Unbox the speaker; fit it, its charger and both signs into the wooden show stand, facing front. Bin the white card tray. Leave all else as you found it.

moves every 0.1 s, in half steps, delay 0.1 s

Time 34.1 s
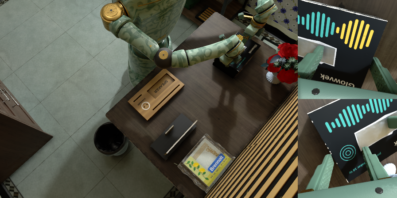C568 R591754403528594521574465557051e505709384 L614758432488598486567518572080e625714511

R505514509486500520500
R504514507482500525500
R503514505484502524500
R500512504489502513500
R499508503
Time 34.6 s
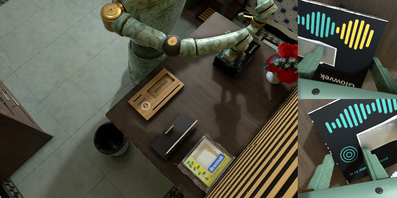C568 R591756403509599507579489561050e514704396 L614758432488598486567519572080e625714511

R498508501
hold
R497508499
R496508498
R495508496
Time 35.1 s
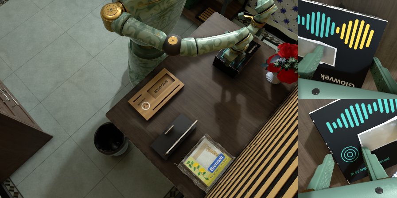C568 R591756402509599507579488561050e514704395 L614758432488598486567519572080e625714511

R495508496
R494508494
R491508493
R494508494
R496508498
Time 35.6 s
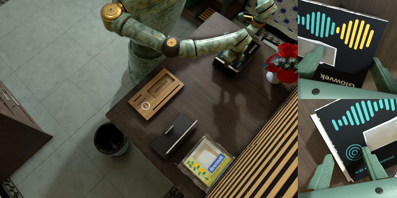C568 R589756401509599507579488561050e512704393 L614758432488598486567519572080e625714511

hold
hold
R495504496510498489500
R487502489518496480500
R481502484521494473500
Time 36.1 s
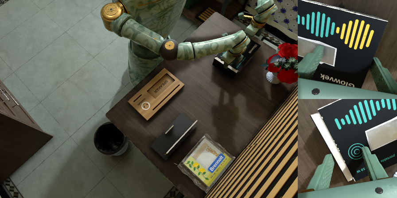C568 R588756399516598513577479561050e507707386 L614758432487598486567519572080e625714511

R480504486523492472500
R477506486524492474500
R476510484523490477500
R476514484522490478500
R476518484519490481500
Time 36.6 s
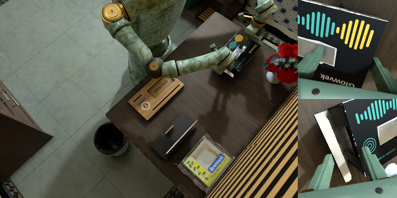C568 R582757395535587533564451560050e491718374 L614758432487598486567519572080e625714511

R475524485513488487500
R477530486509488492500
R480534486508492493500
R483538487
R488538491503500498500
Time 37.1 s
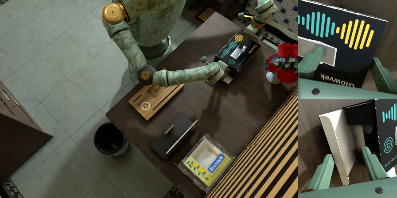C568 R576764390539582543555442560050e483727371 L614758432487598486567519572080e625714511

R490532492 L498504501
R485506486505500497500 L498480501
R479474477506500494500 L497458499502500496529
R483446487508500493500 L479462477504498484500
R495436503509500492480 L462484455505498474500
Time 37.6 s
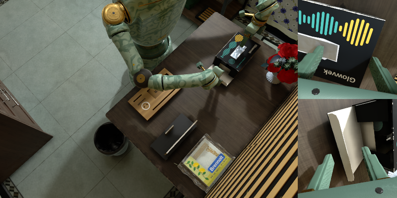C568 R572762386542578546553437557050e478728369 L612752430492599488567515572109e626711507

R513462522508500493500 L458500446505498469500
R526500543507500496500 L465508453503498475500
R528532555 L478514476502498485500
R526554555 L491518493
R528552555 L498518501
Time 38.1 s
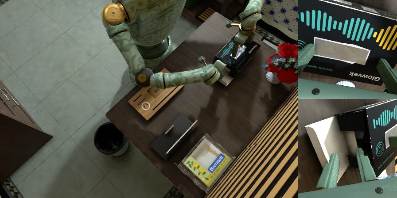C568 R578764397545574550551433554030e482732373 L605755421511599491567500574109e625712492

R530540550 L500516500
R513522537 L500512500
R494508517
R485498502
R484496493
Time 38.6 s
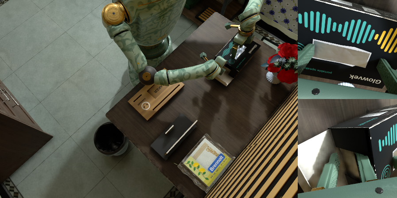C568 R580769404545574549551433554030e484735376 L605756421510599491568500574109e625713492

R481494492
R481492492
R486492497
hold
hold
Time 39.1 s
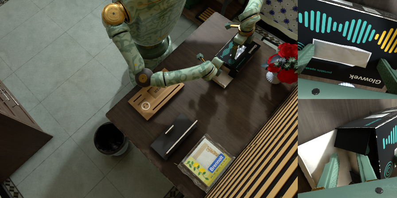C568 R577768403545574549551433554030e480735374 L605756421510599491568500574110e625713492

hold
R492496498
R481492500
R477490504
R476492510
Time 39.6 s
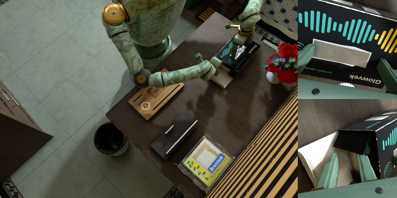C568 R574767403545574549551433554030e477735372 L605756420510599491568500574110e625713492

R479494515
R488498512
R521500485
R554502458
R568504454
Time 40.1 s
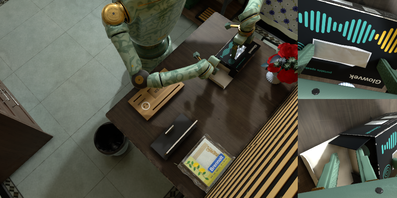C568 R576766401545574550551433554030e480734373 L605756420510599491568500574110e625713492

R564508466
R555512486
R546516503
R533512501
R520504490
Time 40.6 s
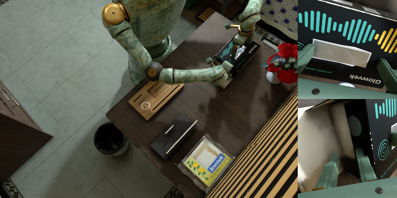C568 R589769397545574550551433554030e493731380 L605756420510599491568500574110e625713492

R504498484
R496496481 L499510503
R494494478
R494490478
R497490476500500500500
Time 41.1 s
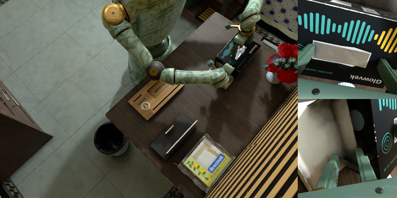C568 R589768392545574550551433554030e493730379 L605756420511599490567500574110e625713492

R500490477
R505490478
R513492478
R518494480
R514496489
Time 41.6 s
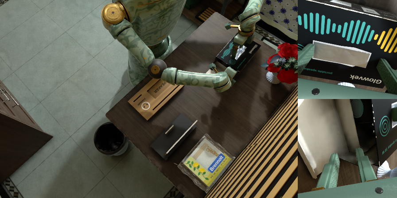C568 R591766386545574550550433554030e498726381 L605756420511599490568500574109e625713492

R489496516
R458496546
R439496562
R441496568
R460498550
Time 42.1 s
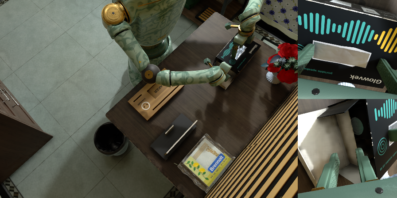C568 R581765397545574549551433555030e485732375 L605756420511599490568500574109e625713492

R483500522
hold
hold
hold
R508506505500498500500
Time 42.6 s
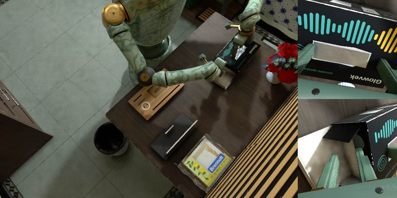C568 R579765400545574550551433554030e483733374 L605756420511599490568500574109e625713492

R518514510
R522520517
R520522518
R514522515
R509520511500500500494
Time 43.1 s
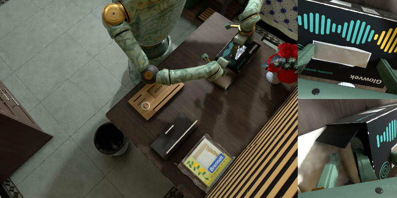C568 R584770404544574550550433555030e488735378 L605756420511599490568500574109e625713492

R508510509
R509500511
R507494508
hold
hold
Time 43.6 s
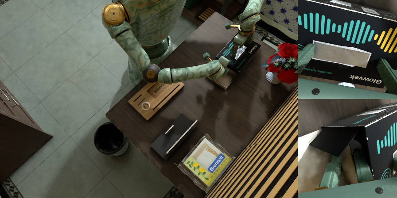C568 R585771405544574550550433555024e489735379 L605756420511599490568500574109e625713492

hold
hold
R501500502500500500497
hold
R500500500500500500497
R500500500500500500497
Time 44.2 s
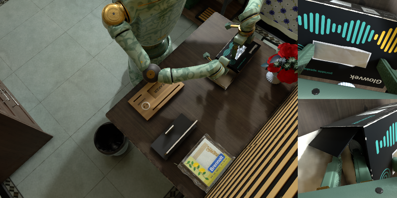C568 R586771406544574550550433555019e489735379 L605756420511599490568500574109e625713492

R500500500500500500497
R500500500500500500497
R500500500500500500497
hold
R499502498500500500497
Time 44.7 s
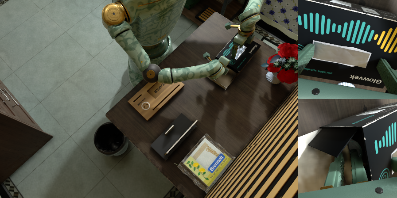C568 R586771406545574550550433555012e489735379 L605756420511599490568500574109e625713492

hold
R497502499500500500497
R493502504
R491502508
R492502507
hold
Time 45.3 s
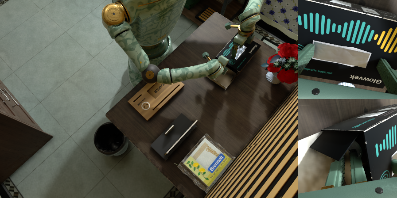C568 R584771406545574550550433555011e488736379 L605756420511599490568500574109e625713492

hold
R499502498
R500502493
R497502488
R493502485
R492502486
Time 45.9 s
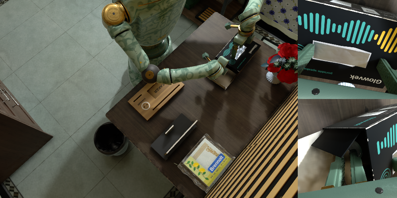C568 R584771405545574550550433555011e488736378 L605756420511599490568500574109e625713492

R490502487
R487502487
R487502487
R491502489
hold
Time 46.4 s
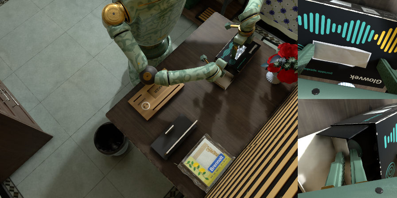C568 R581771402545574550550433555011e485736377 L605756420511599490568500574109e625713492

hold
hold
R490502487497500502500
R480504475492500507500
R472504465485500514500
R467506461479502520500
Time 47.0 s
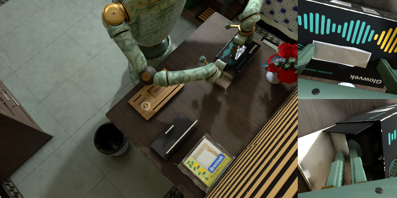C568 R579771399542577547552437558010e484733374 L605756420511599490568500574109e625713492

R463506457474500523500
R459506455473500525497
R457506451472500526500 L499512503
R454506446470500527500 L499516503
R448506440470500527500 L504516507
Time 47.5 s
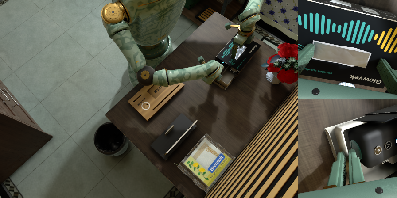C568 R569771388524593527562464570006e484723370 L605756420511599490568500574109e625713492

R443508432472502526500 L511516514
R438506428473502525500 L523516526
R433506423474500523497 L533518536
R435504427481500516500 L537518543
R441504433490500511500 L537516543
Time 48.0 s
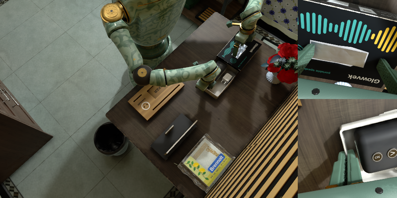C568 R554771372505600505567493574002e480716366 L608756424511599490568500574109e626712497

R448504440 L538516540
R455504448 L536516537
R464504459499500503507 L527516530
R475504470 L520516521
R485504483 L513516513
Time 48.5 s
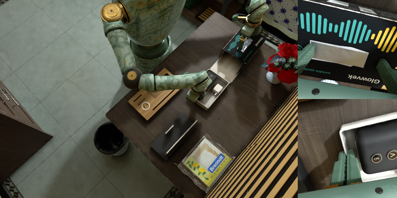C568 R541771357500600500566500575002e469715362 L616756433510599490568500574109e626711509

hold
hold
hold
hold
hold
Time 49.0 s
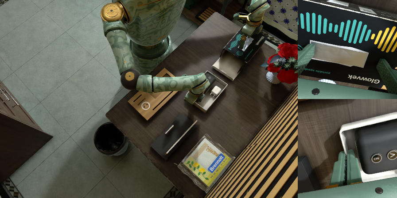C568 R540771355500600500567500575002e468715362 L617756434510599490568500574109e626711509

hold
R498504497500502500512 L499484503502496503460
R497498495 L496456500501488506460
R498466497 L487452494502480511462
R500428500 L480470493504474514500
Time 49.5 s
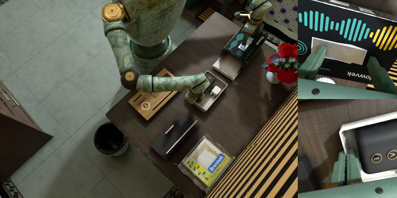C568 R539771355500600500567500574002e467713361 L616750434508599491563502578068e626708508

R504406507 L480484493505470516500
R509416515500504500500 L480490493505470516500
R523452531501516502500 L479492492505470516500
R535488547501526502540 L480492491505470516500e501500486
R542508554500530500540 L480492491503470517500
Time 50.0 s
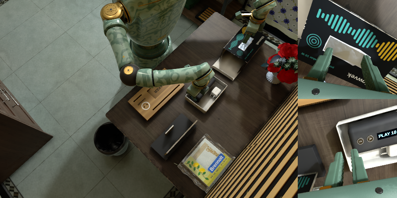C568 R542753358500600500571500571014e470702361 L611747432496600496542505591050e626706504

R543512556500532500540 L479490492503470517500
R543510556500532500531 L479490492504470514500
R538510552500536500500 L480490491504470514500
R524506532499562498500 L480490491505470516500
R507502512501590497500 L478490490503472517500
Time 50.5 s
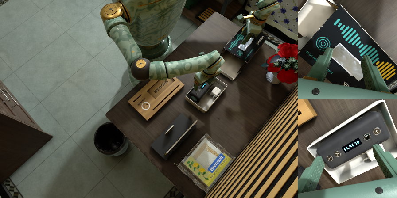C568 R554756373499600500591501541085e483698366 L606744429482598497511505599050e626704500

R499498503501604497500 L478490490503470517500
R498498501500606500500 L479490489505470516500
R500498500500606500500 L479490489505470516500
R500500500500600500500 L482492490504472514500
R498500501500562500500 L488494496501484509500
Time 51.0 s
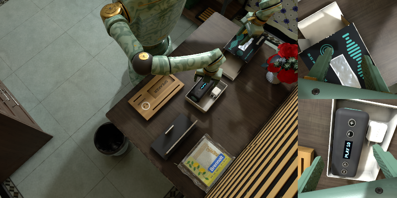C568 R554756374500600500586500449085e483690368 L600742426469595494482501598050e626703500

R498498501500522500500 L496496500499494503500
hold
hold
R500500500
hold
R497516499
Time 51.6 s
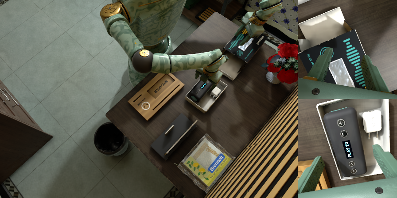C568 R554756374499600500575501434085e484689368 L599741425467594492477500597050e626703500

R494546494499500498500
R493560492
R497552495
R500532500
hold
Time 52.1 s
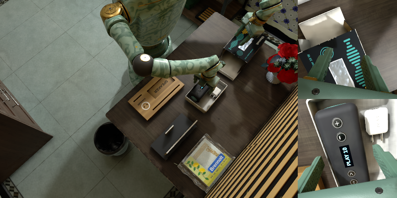C568 R553767372500600500575500434085e483696367 L599741425467594492477500597050e626703500

R498502501
hold
R498500501500500500460
R500498500500500500460
R500498500500500500460
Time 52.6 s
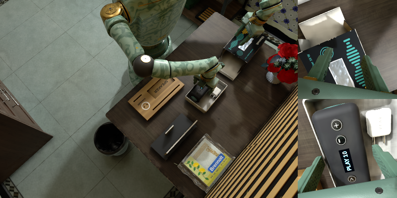C568 R553768373500600500575500434062e483696367 L599741425467594492477500597050e626703500

R500498500500500500490
R498498501500500500490
R498498501500500500490
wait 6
R498496501
hold
hold
R498470501
R498444501
R499430503 L498498501
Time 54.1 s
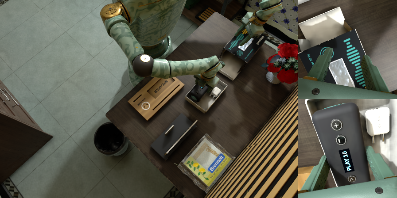C568 R553763372500600500575500434062e483693367 L599741425467594492477500597050e626703500

R499434503500492500500
R501458502500454500500
R500484500500414500500e496528493
R498498501500396500500e495542491
R498498501500392500500
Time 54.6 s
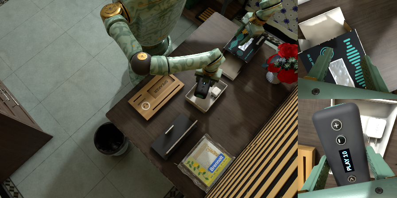C568 R553754372500600500598500482062e481694366 L599741425467594492477500597050e626703500

R498496501500390500500
R498496501500392500500
R501498502500392500500
R501498502498390501500
R499498503498392501500
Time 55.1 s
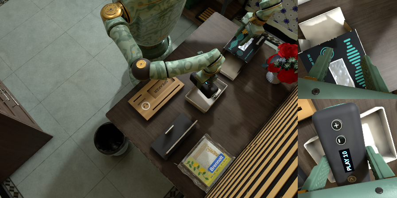C568 R553754372500600500567500574062e481702366 L599741425467594492477500597050e626703500

R498496501500392500500
R498496501500392500500
R492498502500398500500e499534503
R460498503502422503500
R425498503506450506500
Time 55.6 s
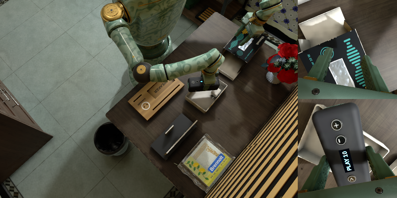C568 R550754373499600501481499598062e479710365 L600741425467594492477500597050e626703500

R408496502507466508500
R404496504507470508500
R405498505506470510500
R404498504506468510500
R404496504508468509500
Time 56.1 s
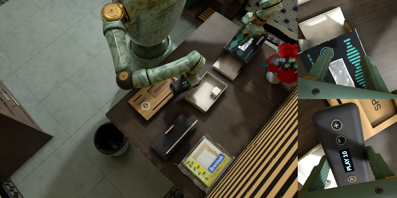C568 R528754373493600505455492589062e463710360 L599741425467594492477500597050e626703500

R404498504508470509500e425504491
R407500504508470509500
R416502504508472509500
R448500503504482507500
R480498502
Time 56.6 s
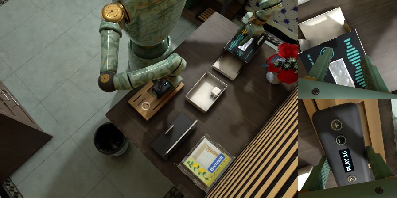C568 R504755374484598508432483572062e443711358 L599741425467594492477500597050e626703500

hold
hold
R480512517
R464524529498500501500
R469526523
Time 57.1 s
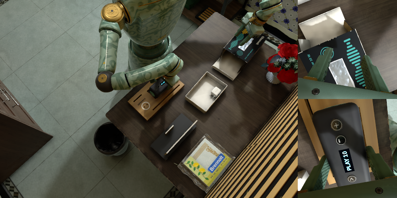C568 R500758377483598507432483572062e439712359 L599741425467594492477500597050e626703500

R489520509
R505512504501500502500
R511502503
R511496503
R509496504499500498500
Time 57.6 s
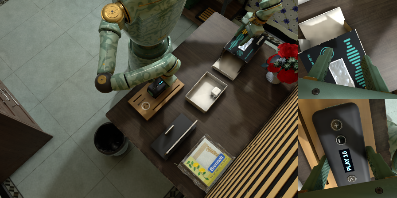C568 R500761378482598507432483571062e440714359 L599741425467594492477500597050e626703500

R503500505496500493500
R496504505492500486500
R492510502490500483500
R489512502491500482500e462536514
R491510501495500484500
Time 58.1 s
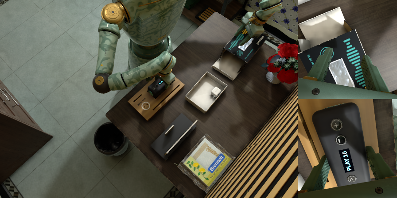C568 R500763379494600500431496572062e434720361 L599741425467594492477500597050e626703500

R491512501498500489500
R493516500
R492518498
hold
hold
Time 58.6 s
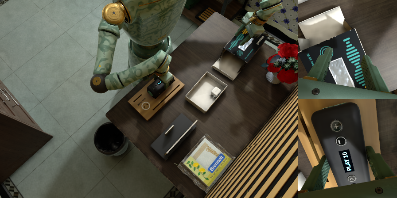C568 R499764379498600498430500572062e431722362 L600741426467594492477500597050e627703500

R493512500
hold
R493510500
R493502500
R493490497
R502476492507500503500
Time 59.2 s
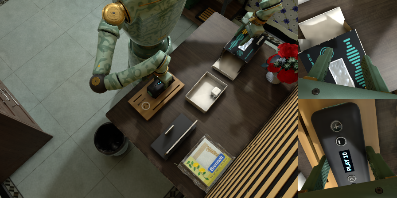C568 R499764379499600499431500572062e431722362 L599741425467594492477500597050e627703500

R514464485511500510500
R522458475513500518500
R526458470514502520500
R516472481510502513500
R506488494
